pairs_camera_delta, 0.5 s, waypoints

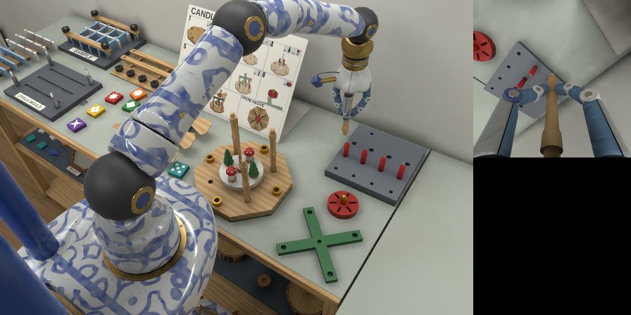R 289 -118 1108, 8 68 73, 37 -70 61, 11, tips 0 -13 145, 11 7 145, -12 7 145. Base. Camera 879, -8 -69 -72

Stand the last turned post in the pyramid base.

position x=-114 y=-31 z=-35 rotation rx=-0.6 ry=-0.2 rz=-0.2 grip=-11 thumb thumb_x=+0 thumb_y=+6 thumb_z=-3 index index_x=-8 index_y=-5 index_z=-5 middle middle_x=+9 middle_y=-5 middle_z=-5 | base forward=+0 left=+0 turn_left=+0.0
